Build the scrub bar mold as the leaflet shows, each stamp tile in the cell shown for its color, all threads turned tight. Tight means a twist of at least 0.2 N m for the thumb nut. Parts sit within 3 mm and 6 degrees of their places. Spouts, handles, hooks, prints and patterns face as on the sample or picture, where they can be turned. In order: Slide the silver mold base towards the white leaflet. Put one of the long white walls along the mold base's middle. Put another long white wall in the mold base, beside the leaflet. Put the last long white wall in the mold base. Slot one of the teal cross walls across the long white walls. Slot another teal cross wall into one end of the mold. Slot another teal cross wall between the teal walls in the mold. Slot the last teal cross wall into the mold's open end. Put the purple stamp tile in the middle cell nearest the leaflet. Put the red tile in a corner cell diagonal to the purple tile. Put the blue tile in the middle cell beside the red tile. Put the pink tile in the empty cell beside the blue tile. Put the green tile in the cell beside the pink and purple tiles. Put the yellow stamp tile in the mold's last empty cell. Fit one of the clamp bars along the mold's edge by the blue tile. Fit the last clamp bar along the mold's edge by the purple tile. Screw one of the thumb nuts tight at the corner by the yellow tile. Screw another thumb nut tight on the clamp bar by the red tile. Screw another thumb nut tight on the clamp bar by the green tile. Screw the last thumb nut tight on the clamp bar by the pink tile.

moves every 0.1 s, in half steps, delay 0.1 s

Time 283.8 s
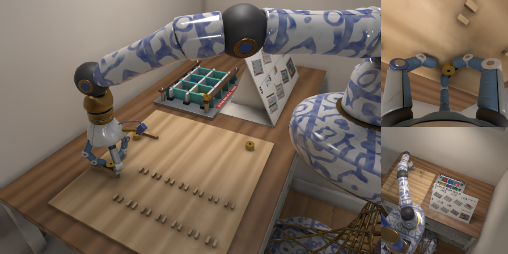C536 R447630383500600500454500411035t500475632i522513633m478513633e524540378

Rt500505500i495498500m504498500
Rt500505500m504498500
Rt500504500i495498500m504498500
Ri499500500m501500500
Rt500503500
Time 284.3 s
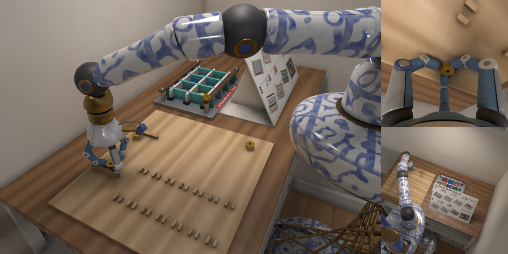C536 R447630383500600500454500411025t500481632i519510633m481511633e524540378

Rt500503500
Rt500504500
hold
Rt500504500
Rt500503500
Rt500504500
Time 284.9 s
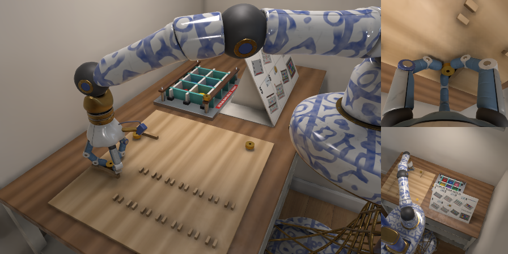C536 R447630383500600500454500411022t500486632i519511633m481511633e524540378

Rt500504500
Rt500504500
Rt500500499i497498498m503498498
Rt500501497i493496496m507496496
Rt500503496i489494494m510494494
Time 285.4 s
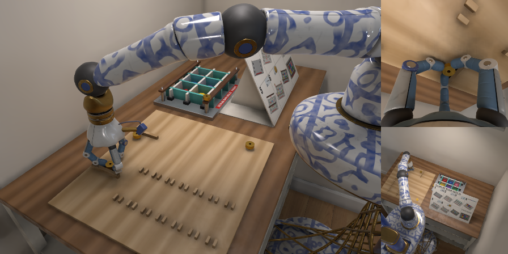C536 R447630383500600500454500411019t500491633i519511633m481511633e524540378

Ri491496495m508496496
Rt500503498i492497496m508497496
hold
hold
R500482502
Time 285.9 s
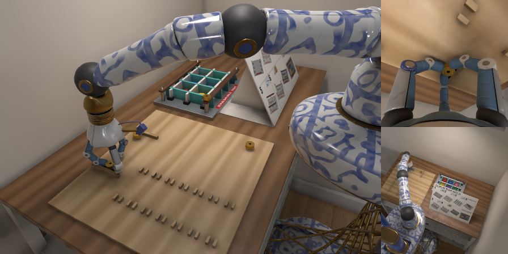C536 R447630383500600500454500411017t500490631i518509632m482510632e524540378

R503462503i492498496
R508442515500496500500
R511428530500492502500m509497495
R517432556500486502500t500504498i491498496e513434513
R524446577498480500500m510496494e515444527
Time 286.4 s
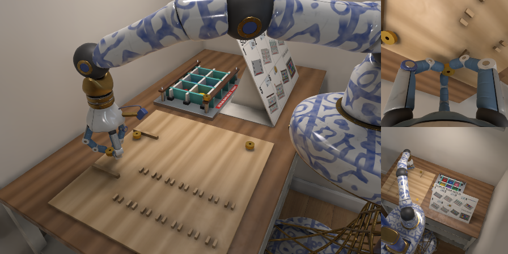C536 R448619387499600500456499410017t500490631i517509632m482510632e526529379

R527462588498476500500
R530474594498474500500t500503498
R531484596498476500500
R529490598499476502500
R529494598500474502500
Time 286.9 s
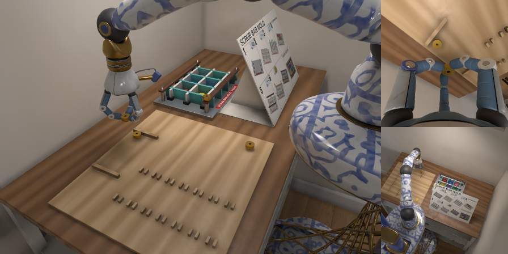C536 R455609411498600497477497403017t500491631i517509632m482510632e529516390

R529496598500474502500
R531498597499476502500
R531498597499476502500e511502555
R529498596500474502500m510497494
R529500596500474502500
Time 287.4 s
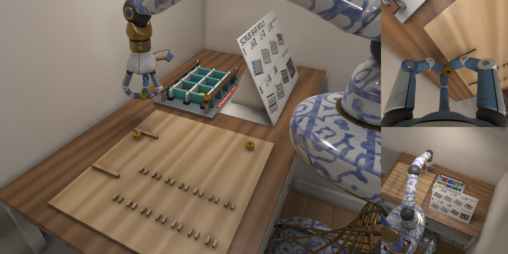C536 R463608438496600495502495400017t500491631i517509632m482510632e533514407

R528502594499476502500
R527502588499476504500
R524506575501480504500
R520512559500486502500m511497494
R511514538500490502500
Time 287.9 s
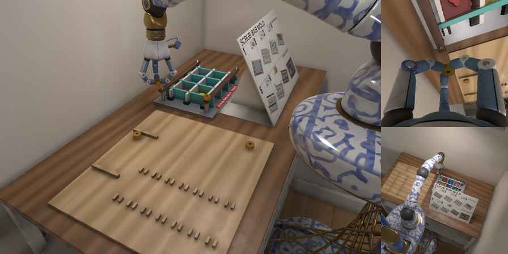C536 R471609463495600494525495403017t500491631i517509632m482510632e537519423

R505516519
hold
R500502502m511496493
hold
hold
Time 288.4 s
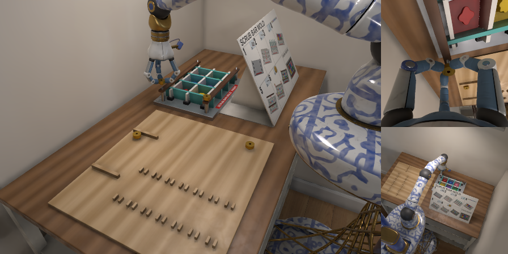C536 R472612468495600493529495404017t500491631i517509632m482510632e538522427

R500500498i490498496
R500504498498500499500
R500508498t500502499
R500510498498500499500
R500510498498498499500
R500510500
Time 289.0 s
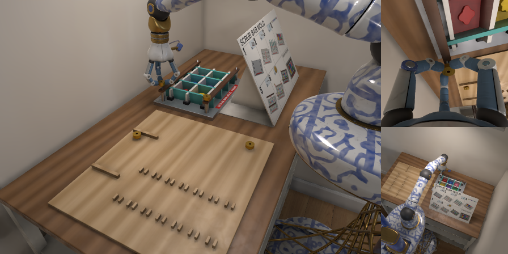C536 R472614468496600492529494405017t500491631i518509632m482510632e537524427

R500510500
R500508500
R500506498
Ri490499495
hold
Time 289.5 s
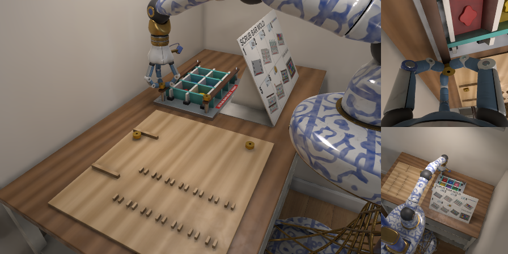C536 R472616468496600491530493405017t500490631i518509632m482509632e537526428

hold
R500500500
hold
Rm511497493
Ri490499496
Rt500501499i493499497m508498495
Rt500501500i498500500m502499499
Rt500499500i501500500m499500500
Rt500498500i501501500m499501500
Rt500497500i501501500m498501500
Rt500497500i502502500m498502500
Rt500490500i506504500m494504500
Rt500488501i507505500m495503500
Ri504504500m498502500
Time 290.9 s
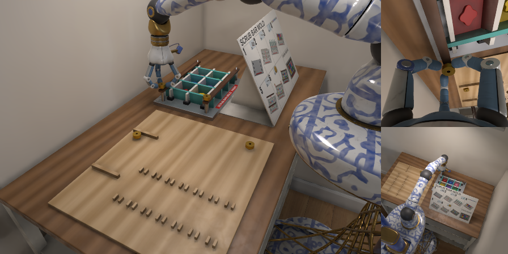C536 R472616468496600491530493405029t500483631i523512632m478512632e537526428

Ri500501501m501500501
R501500498500496500500i497499500m502499500
R504500491502484501500i496498500m502499500
R505500486505472503500t500502500m503499500
R504500491507464503500t500501500i499500500m501500500
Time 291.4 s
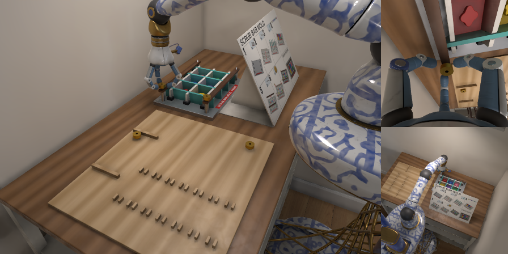C536 R473616467496600492538494408035t500475632i523513632m478513632e537525427

R501500498507462503500t500502499i498499499m503498498
R500500500504462501500t500501500i498499500m502498500
R500498500504474499500t500507500i493496500m507496500
R500500500501508498500t500510501i491494501m509495501
R500500500501546496500t500509500i491494500m506497500
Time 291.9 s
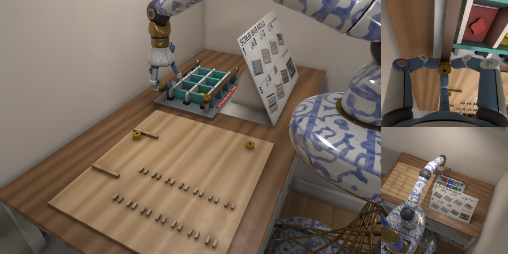C536 R473616466497600496562499422024t500480632i518511632m483510632e538522426

R500500500499580496500t500498499i500500499m500500499
R501502498499600494500t500500496i497499495m503498495
R500502498499606494500t500502496i495498494m505496494
R500500500501608496500t500503497m504496496e486506477
R500498500501608496500t500505498i493498497m505495497
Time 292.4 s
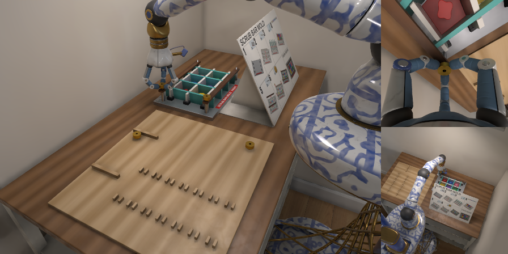C536 R473616466499600497484497401021t500481631i517509631m485509631e536523423

R500498500501606496500
R500498500501606498500
R498498499501606498500
R498498499500606498500
R500498500500606500500e490508484
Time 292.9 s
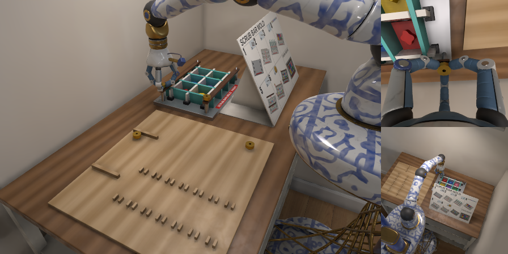C536 R473616466500600500407500464020t500481632i516509631m485509631e533525418

R500498500500606500500
R500500498500606500500
R500500500500606500500
R500498498500606500500
R500498498498606500500e491512488
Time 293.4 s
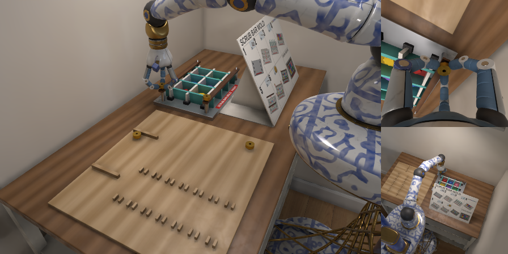C536 R473616466500600500421500561020t500481632i515509632m484509632e531527415

R500500498498606500500
R500500498500606498500
R500498498500606498500
R498498499500606500500
R498500499500608500500
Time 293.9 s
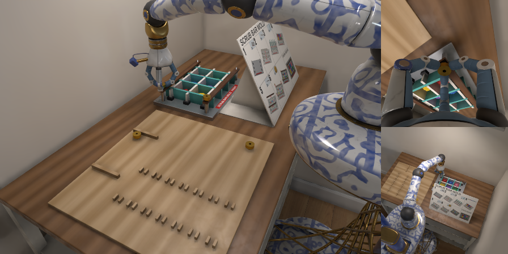C536 R473616466501600499511500599020t500482632i515509632m484509632e529530412

R500500498500606500500
R500498498500600500500t500502499i497498498m504496498e493510487
R500498498500580500500t500501500i499499500m501499500
R498500499500546500500t500499500i500500499m499500500
R498500499500498500500t500498500i501501500m498500500
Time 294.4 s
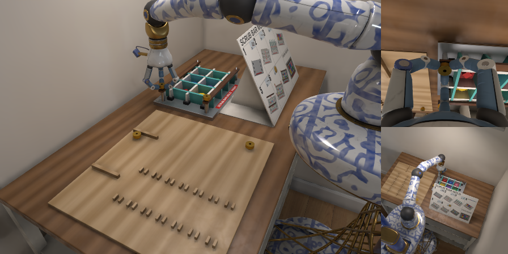C536 R473616466500600500583500555021t500482632i516510632m484510632e528533410

R500500498500454500500t500497499i501501499m498500499
R500500500500422500500t500497500
R500500500502402501500m499500500
R502500501500394502500i501500500m499501500
R500498500500392500500e504494509
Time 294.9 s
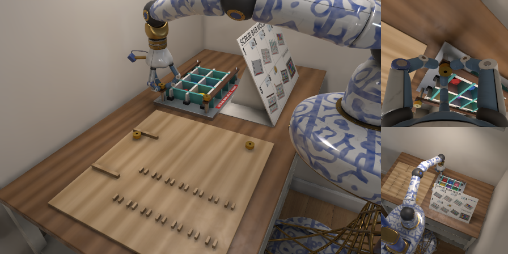C536 R473616466500600500536500593027t500478632i518511631m480510632e528531411

R500498502500394500500
R502500500500394500500
R502500500500394500500m501500500
R500500500500394502500e503494505
R500500500500394502500
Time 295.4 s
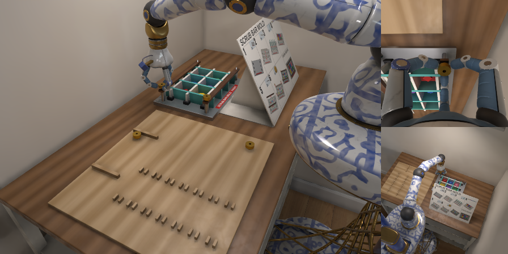C536 R473616466500600499439500579027t500478632i518511632m481511632e530528414

R500498500502394500500i501500501
R500498502502394500500
R500500500500394500500t500499501
R502500500500394500500m499500500
R500500500500394500500
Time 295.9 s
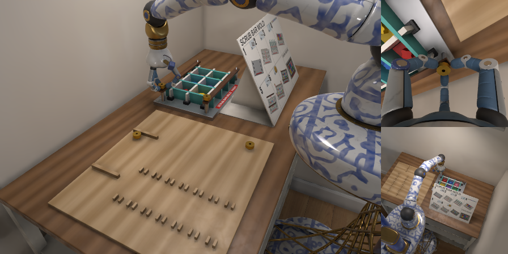C536 R473616466500600500401500488028t500478632i519511632m481511632e532526416

R500498500500394500500e504496509
R500498502500394500500
R500500500500394500500
R500500500500394502500
R502500500500394502500
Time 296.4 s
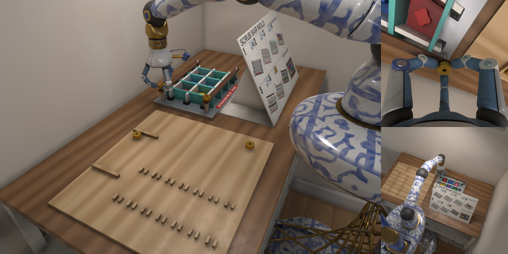C536 R473616466500600500459500409029t500477633i519511632m480511632e533525420

R502500500500394500500
R500500500500396500500e504500509
R500500500500402500500t500504499i497498500m503499500
R500498500500420500500t500510499i492495500m508496500
R500498500500446500500t500502499i498499499m501500499
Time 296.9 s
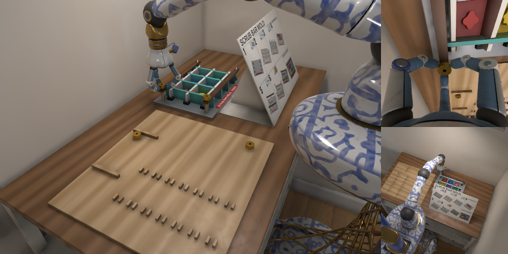C536 R473616466500600499552499415026t500479633i518510633m481511632e535524423

R500500500500474502500t500501498i497498497m502499498
Rt500502497i495497495m503498496
R500498500500500500500t500501498i497498497m502499498
Rt500501499i498498498
Rt500501499i498498498
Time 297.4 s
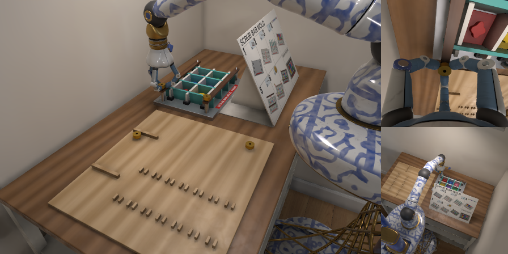C536 R473616466500600499567500425022t500481631i516510632m484509631e536523425

R500498498500506500500
R500498498502526500500t500503499i496497498m503498499
R500496498502552500500
R500496498500580500500i495498498
R500498500500600500500t500504499i494498497m503498499
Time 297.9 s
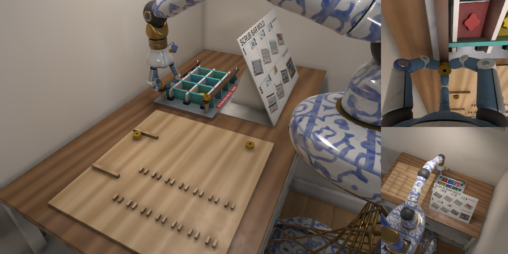C536 R473616466500600500542500409021t500481632i517508632m484509631e536523423

R500496500500606500500t500504498i493498496m504497498
R500496498500606500500i492498496e491504479
R500496498500606500500m504497497
R500496498500606500500i493498496
R500496498500606500500
